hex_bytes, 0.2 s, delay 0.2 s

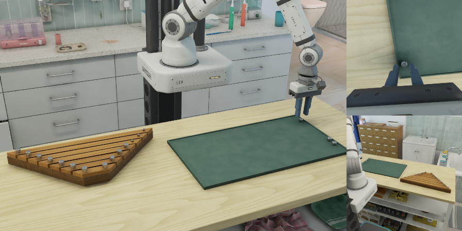R 485 699 1425, 0 100 0, -94 0 -35, 26. Base. Camera 746, 0 45 89, 100 -1 0

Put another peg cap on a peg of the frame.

8037FE855800800800C3E800800800
